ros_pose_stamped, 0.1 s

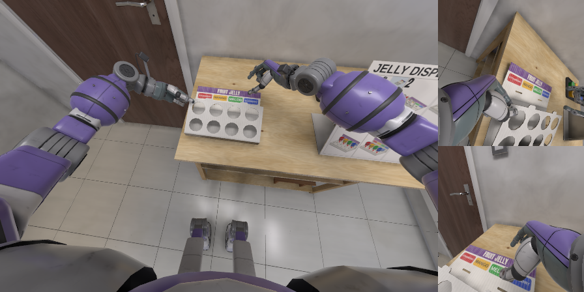R 594 -89 111, 9 61 -79, 99 2 12, 35, tips 15 12 125, 15 82 126, 6 43 74, -10 40 66. L 535 134 66, -34 -91 -22, -66 7 75, 0, tips 18 -43 124, 17 -53 125, 6 -45 63, -10 -43 56. Base. Head 3 65. Camera 143 3 504, 43 3 -90, 6 -100 0
right_pose: {position: {x: 0.5935, y: -0.0888, z: 0.1109}, orientation: {x: -0.649, y: -0.688, z: -0.265, w: 0.187}}
right_gripper: {position: 0.0352}
right_thumb: {thumb_x: 0.0152, thumb_y: 0.0123, thumb_z: 0.1245}
right_index: {index_x: 0.0150, index_y: 0.0819, index_z: 0.1257}
right_middle: {middle_x: 0.0064, middle_y: 0.0433, middle_z: 0.0738}
right_ring: {ring_x: -0.0100, ring_y: 0.0403, ring_z: 0.0661}
left_pose: {position: {x: 0.5354, y: 0.1342, z: 0.0661}, orientation: {x: 0.675, y: -0.393, z: 0.106, w: 0.616}}
left_gripper: {position: 0.0000}
left_thumb: {thumb_x: 0.0181, thumb_y: -0.0426, thumb_z: 0.1237}
left_index: {index_x: 0.0166, index_y: -0.0530, index_z: 0.1247}
left_middle: {middle_x: 0.0064, middle_y: -0.0448, middle_z: 0.0627}
left_ring: {ring_x: -0.0100, ring_y: -0.0433, ring_z: 0.0556}
base: {forward: 0.0000, left: 0.0000, turn_left: 0.000}
head: {pan: 0.060, tilt: 1.127}

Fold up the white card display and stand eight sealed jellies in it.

right_pose: {position: {x: 0.5605, y: -0.0659, z: 0.1192}, orientation: {x: -0.614, y: -0.737, z: -0.251, w: 0.132}}
right_gripper: {position: 0.0409}
right_thumb: {thumb_x: 0.0151, thumb_y: 0.0082, thumb_z: 0.1245}
right_index: {index_x: 0.0149, index_y: 0.0850, index_z: 0.1257}
right_middle: {middle_x: 0.0064, middle_y: 0.0433, middle_z: 0.0737}
right_ring: {ring_x: -0.0100, ring_y: 0.0403, ring_z: 0.0655}
left_pose: {position: {x: 0.5350, y: 0.1344, z: 0.0658}, orientation: {x: 0.677, y: -0.393, z: 0.108, w: 0.613}}
left_thumb: {thumb_x: 0.0192, thumb_y: -0.0726, thumb_z: 0.1071}
left_index: {index_x: 0.0227, index_y: -0.0234, index_z: 0.1070}
left_middle: {middle_x: 0.0063, middle_y: -0.0443, middle_z: 0.0628}
left_ring: {ring_x: -0.0100, ring_y: -0.0434, ring_z: 0.0556}
